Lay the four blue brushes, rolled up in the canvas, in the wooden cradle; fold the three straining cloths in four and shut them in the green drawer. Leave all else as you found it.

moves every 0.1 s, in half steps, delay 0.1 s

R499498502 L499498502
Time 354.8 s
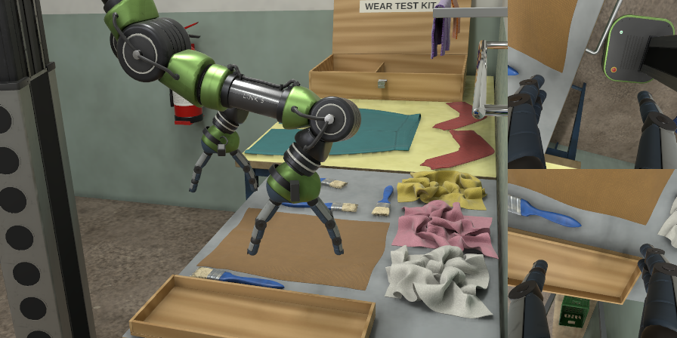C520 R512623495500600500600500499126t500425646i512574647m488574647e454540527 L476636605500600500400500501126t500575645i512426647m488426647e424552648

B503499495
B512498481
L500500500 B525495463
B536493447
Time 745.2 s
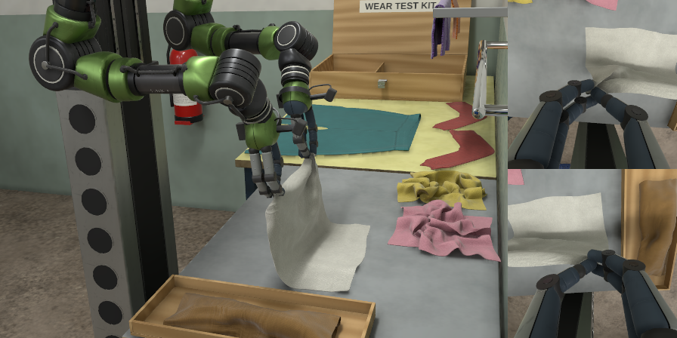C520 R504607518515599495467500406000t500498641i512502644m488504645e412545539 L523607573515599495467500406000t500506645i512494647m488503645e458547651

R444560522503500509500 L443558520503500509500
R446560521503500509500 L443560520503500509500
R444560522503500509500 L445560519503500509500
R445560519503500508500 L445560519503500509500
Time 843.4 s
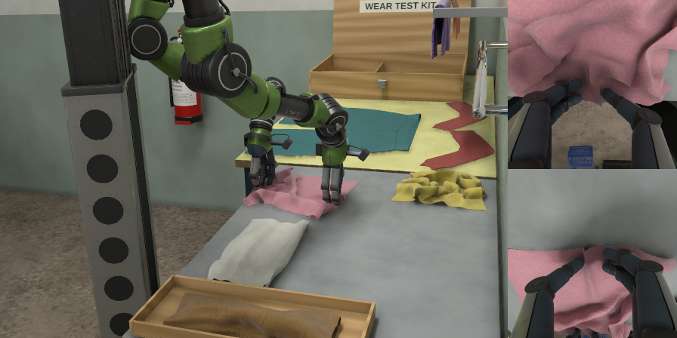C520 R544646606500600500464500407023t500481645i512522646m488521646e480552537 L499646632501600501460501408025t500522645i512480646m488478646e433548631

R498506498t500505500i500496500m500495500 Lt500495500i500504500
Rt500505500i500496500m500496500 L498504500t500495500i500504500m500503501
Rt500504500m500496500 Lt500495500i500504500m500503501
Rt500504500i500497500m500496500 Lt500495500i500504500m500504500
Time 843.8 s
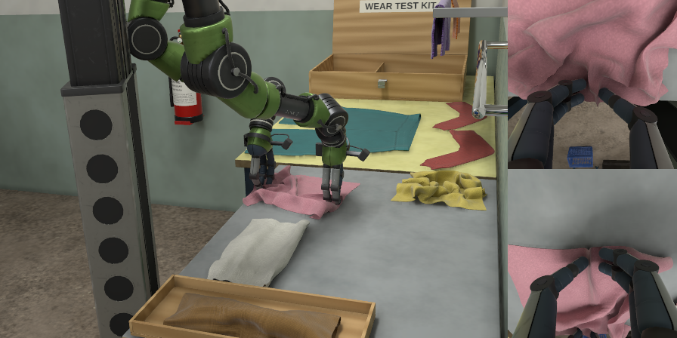C520 R544646606500600500464500407012t500487645i512517646m488515646e481552537 L499646632501600500460501408016t500516645i512484646m488482646e433548631

Rt500504500i500497500m500496500 L498506500t500495500i500504500m500504500
Rt500504500m500496500 Lt500495500i500504500m500504500
Rt500504500i500496500m500496500 Lt500495500i500504500m500504500
Rt500504500m500496500 L498504500t500495500i500504500
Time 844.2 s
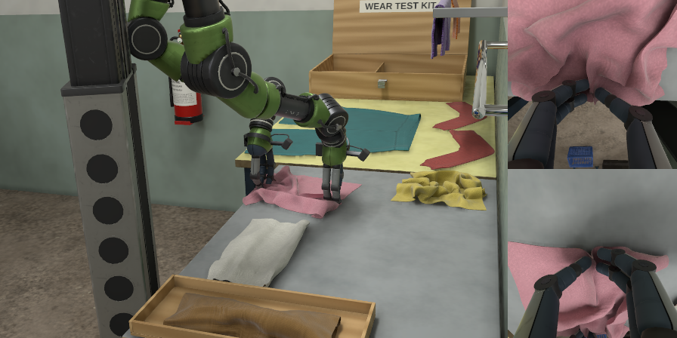C520 R544646606500600500464500407005t500491645i512515646m488511646e481552537 L499646632501600500460501408006t500511645i512488646m488486646e433548631

Rt500504501i500497501m500496501 Lt500495500i500504500m500504500
Rt500504500i500497500m500496500 Lt500495500i500504500m500503501
Rt500505500i500496500m500495500 Lt500495500i500505500m500504501
Rt500505499i500495500m500494499 Lt500494500i500506500m500504501
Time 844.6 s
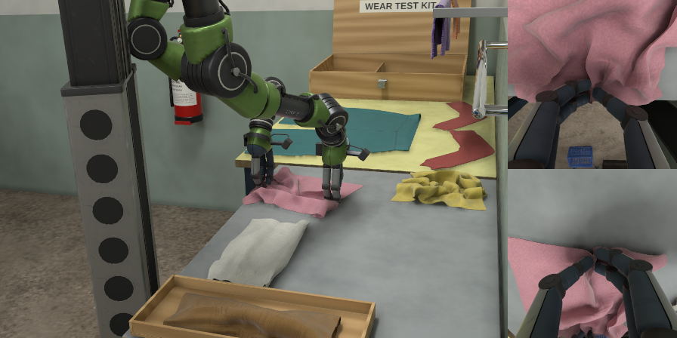C520 R544646606500600500464500407000t500494646i512512647m488508647e481552537 L499646632501600500460501408001t500508646i512491647m488490647e433548631

Rt500502499m500499499 Lt500498499i500507499m500506499
Ri500494500m500499499 Li500502499m500507499
Rt500506497i500496498m500495498 Lm500507499
R496506498t500515493i500491496m500489496 Lm500507499
Rt500522488i500485493m500483492 Lt500494497i500505498m500504498
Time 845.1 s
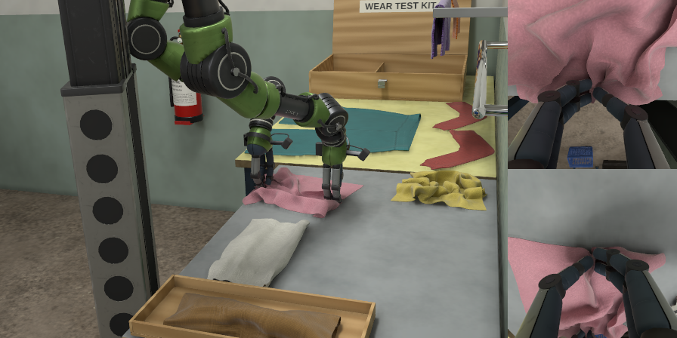C520 R544646606500600500464500407000t500493646i512510647m488508647e480552537 L499646632501600501460501408000t500509647i512491647m488494647e433548631

Rt500524486i500483492m500481491 Lt500485493i500512495m500510495
Lt500478488i500517492m500515492
Lt500476487i500519491m500517491
R498504498 Lt500476487m500517491
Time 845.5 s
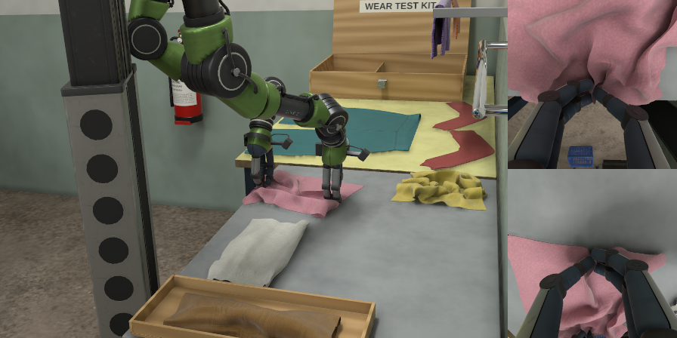C520 R543646606500600500464500407000t500496645i512507646m488507647e480552537 L499646632501600501460501408000t500508646i512493647m488495646e433548631

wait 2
R500494498500502500500 L498494500
R500480496 L498482500500502502500
R504462492500504498500 L498464500
R507448488500506498500 L500450500500506502500
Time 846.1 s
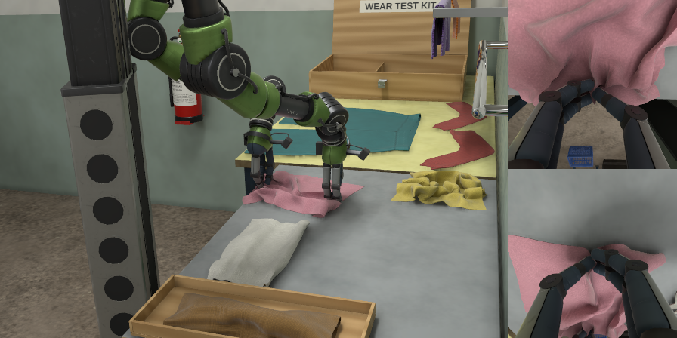C520 R544645606500600500463500407000t500496645i512507645m488507647e480552537 L499645632500600500460500408000t500507645i512494646m488495646e433548631

R509442482500510498500 L502442500502510498500
R509440474500514500500 L506440498504514496500
R514440471500518500500 L508442498504518494500
R514442467500520500500 L510444499506520494500
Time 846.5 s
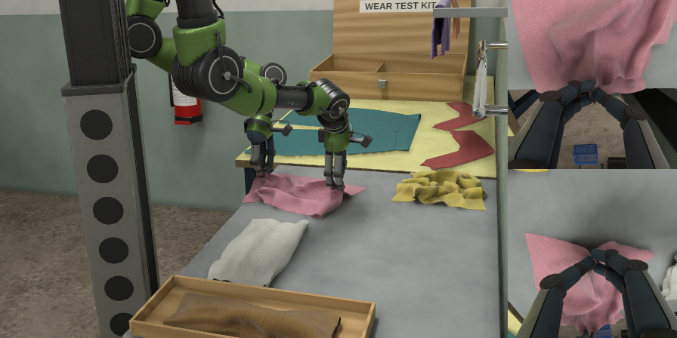C520 R545636603500600500458500409000t500496645i512507645m488507647e477553533 L500636632501600501455502411000t500507645i512494646m488495646e430547631

R514442467498520500500 L512444499506520494500
R512444467498520500500 L512444497506520494500
R512444467500520500500 L512444497506520494500
R510444466500520500500 L512444497506520494500
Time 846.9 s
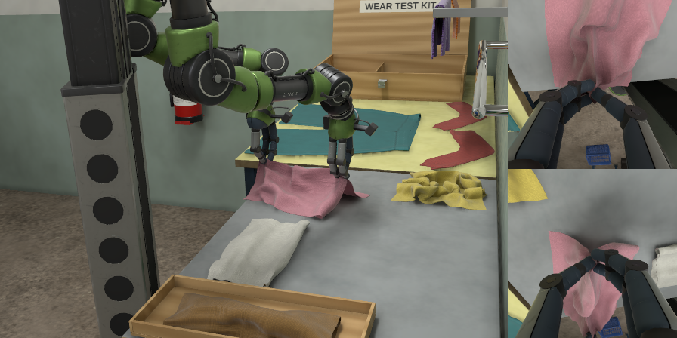C520 R548627598500600500448500414000t500496645i512507645m488507647e473553530 L502627632505600504446506416000t500507645i512494646m488495646e427546633

R506444464500520500500 L514444495506520492500
R504444464500520500500 L516444493507520490500
R498444462498522500500 L519444491507520488500
R496444462498522500500 L519446491507520488500
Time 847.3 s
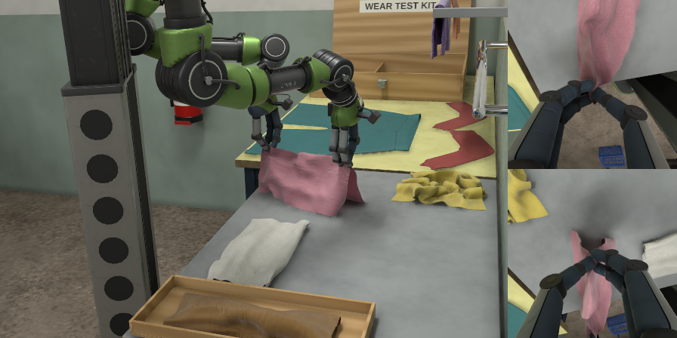C520 R549618592500600500439500421000t500496645i512507645m488507647e470553527 L505618631509599507437512423000t500507645i512494646m488495646e426545635

R494444462500522500500 L519446491507520488500
R492446462500522500500 L519446491507520488500
R494450464500520500500 L517450491507518490500
R494454468500518500500 L517454491505516490500
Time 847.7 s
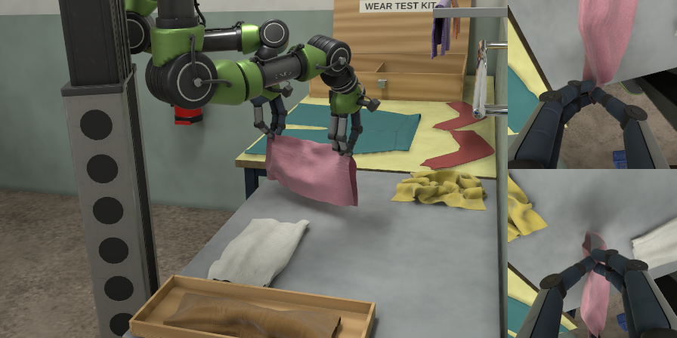C520 R548609586500600500430500429000t500496645i512507645m488507647e466553525 L508610630517598510430518431000t500507645i512494646m488495646e425545638

R495464474498514500500 L512464493504512492500
R497472482500510500500 L510472495502510494500
R497484488498506500500
hold
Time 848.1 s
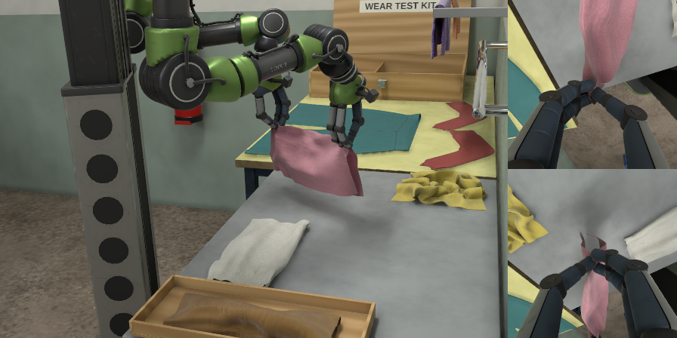C520 R548604582500600500425500434000t500496645i512507645m488507646e463553523 L510604629521597510426523436000t500507645i512494646m488495646e425545641

L500496498
hold
hold
L498500500
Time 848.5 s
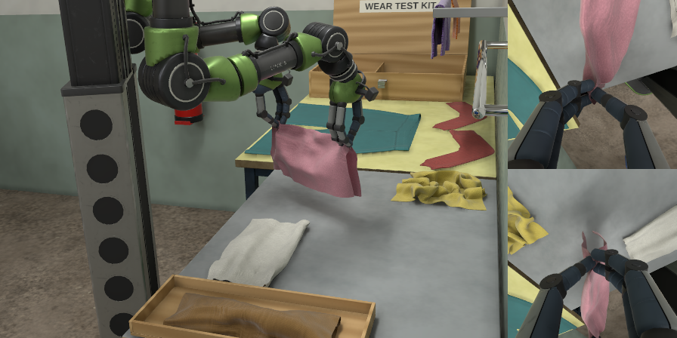C520 R548603582500600499424500435000t500496645i512507645m488507646e463553523 L510603629522597510426523437000t500507645i512494646m488495646e426545641

hold
hold
hold
hold
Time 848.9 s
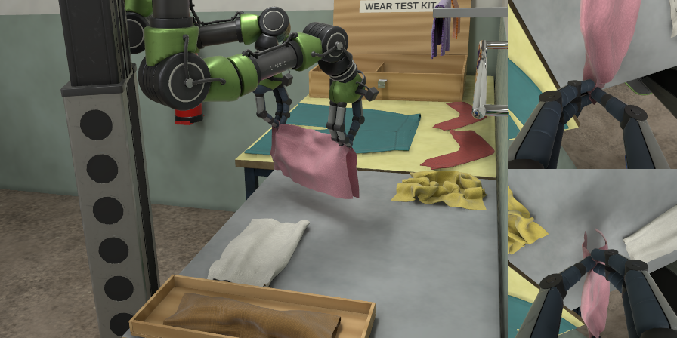C520 R548603582500600499424500435000t500496645i512507645m488507646e463553523 L510603629522597510426523437000t500507645i512494646m488495646e426545641

hold
hold
hold
hold
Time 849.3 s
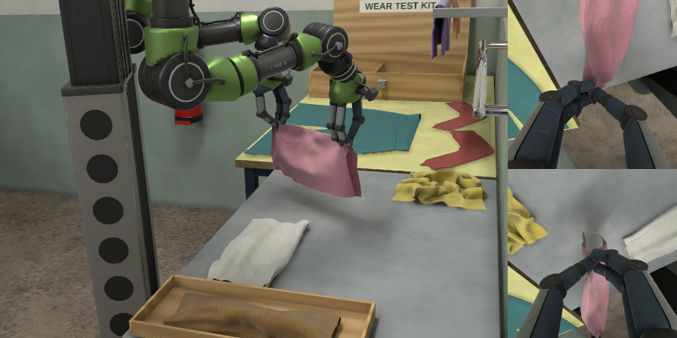C520 R548603582500600499424500435000t500496645i512507645m488507646e463553523 L510603629522597510426523437000t500507645i512494646m488495646e426545641

hold
hold
hold
hold
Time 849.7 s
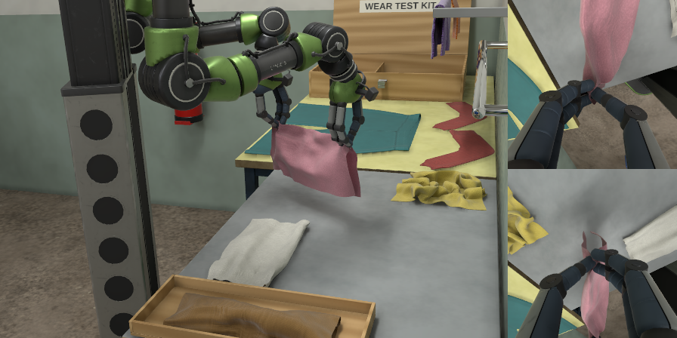C520 R548603582500600499424500435000t500496645i512507645m488507646e463553523 L510603629522597510426523437000t500507645i512494646m488495646e426545641

hold
hold
hold
hold
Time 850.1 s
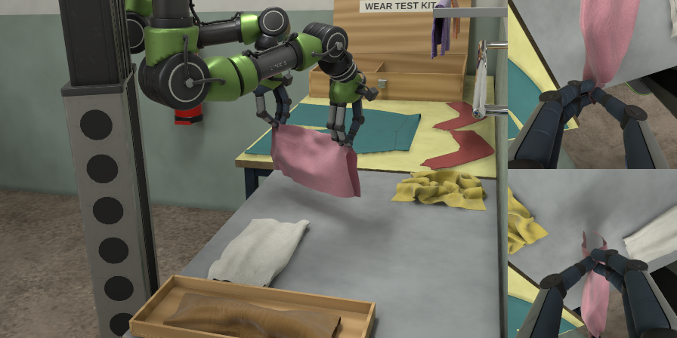C520 R548603582500600499424500435000t500496645i512507645m488507646e463553523 L510603629522597510426523437000t500507645i512494646m488495646e426545641

hold
hold
hold
hold
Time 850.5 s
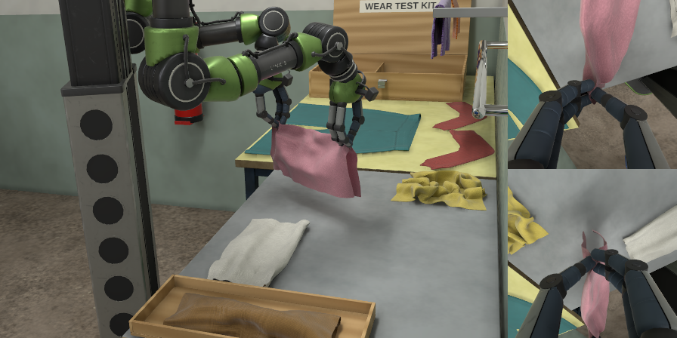C520 R548603582500600499424500435000t500496645i512507645m488507646e463553523 L510603629522597510426523437000t500507645i512494646m488495646e426545641

hold
hold
hold
B500500492
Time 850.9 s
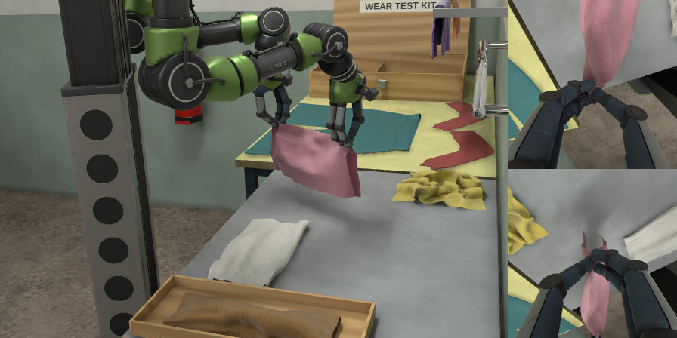C520 R548603582500600499424500435000t500496645i512507645m488507646e463553523 L510603629522597510426523437000t500507645i512494646m488495646e426545641

B500500478
B500500460
B500500446
B500500435
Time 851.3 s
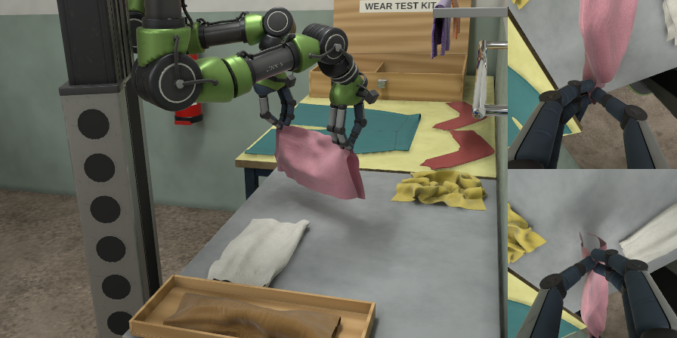C520 R547603574500600499419500441000t500496645i512507645m488507646e459553522 L514603624522597508421523443000t500507645i512494646m488495646e429545642

B500500429
B500500427
B500500432
B500500441
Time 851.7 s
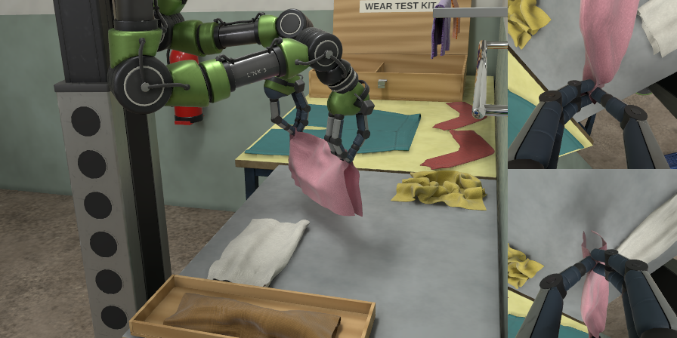C520 R544603554500600499409500458000t500496645i512507645m488507646e448553521 L521603610523597504412523459000t500507645i512494646m488495646e441545644

B500500454
B500500470
B500500487
hold
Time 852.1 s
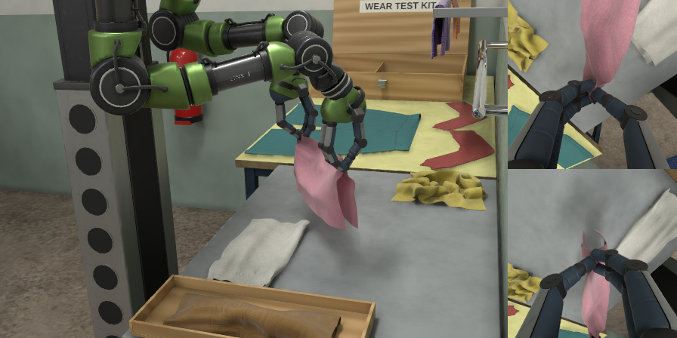C520 R540603543500600499405500469000t500496645i512507645m488507646e439553521 L524603601524597501407523470000t500507645i512494646m488495646e450545644

hold
B500500500
hold
hold
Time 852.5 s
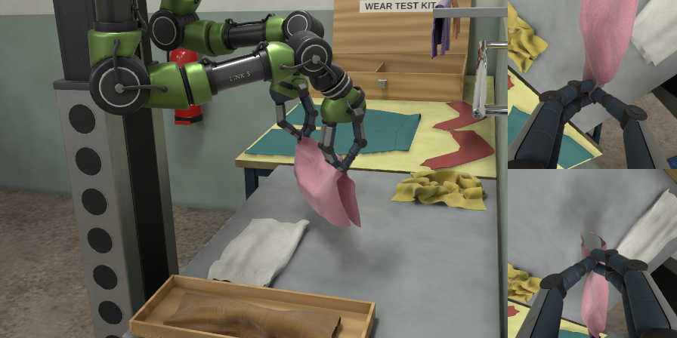C520 R540603543500600499405500469000t500496645i512507645m488507646e439553521 L524603601524597501407523470000t500507645i512494646m488495646e450545644

hold
hold
hold
hold
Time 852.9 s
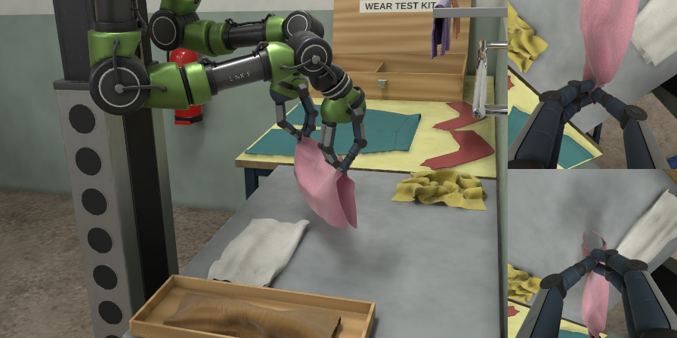C520 R540603543500600499405500469000t500496645i512507645m488507646e439553521 L524603601524597501407523470000t500507645i512494646m488495646e450545644

hold
hold
hold
hold
